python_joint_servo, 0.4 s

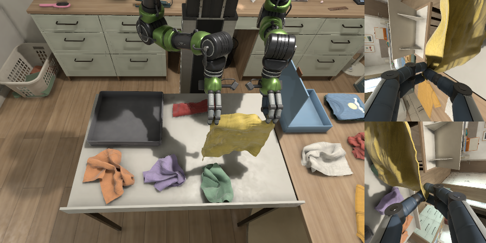R joints -41 -13 127 -12 -100 38, 443 -41 295, 84 -1 -54, 54 -1 84, 0, tips 0 -3 146, 12 5 147, -12 5 147. L joints -17 -23 134 -5 -94 16, 444 157 293, 85 0 -53, -53 0 -85, 0, tips 0 6 142, 12 -5 144, -12 -6 145. Torso joints 801. Base. Camera 828 -177 868, -55 5 -83, 4 100 3
right.servo_j([-0.707, -0.234, 2.224, -0.204, -1.750, 0.657])
right.gripper.move(0.000)
right.move_thumb(0.000, -0.003, 0.146)
right.move_index(0.012, 0.005, 0.147)
right.move_middle(-0.012, 0.005, 0.147)
left.servo_j([-0.296, -0.404, 2.345, -0.090, -1.634, 0.275])
left.gripper.move(0.000)
left.move_thumb(0.000, 0.006, 0.142)
left.move_index(0.012, -0.005, 0.144)
left.move_middle(-0.012, -0.006, 0.145)
torso.move(0.801)
base.move(0.000, 0.000, 0.000)

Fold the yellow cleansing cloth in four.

right.servo_j([-0.700, -0.240, 2.228, -0.202, -1.746, 0.651])
right.move_thumb(0.000, 0.014, 0.137)
right.move_index(0.012, -0.008, 0.141)
right.move_middle(-0.012, -0.009, 0.141)
left.servo_j([-0.285, -0.407, 2.346, -0.087, -1.632, 0.266])
left.move_thumb(0.000, -0.001, 0.139)
left.move_index(0.012, 0.000, 0.142)
left.move_middle(-0.012, 0.001, 0.142)
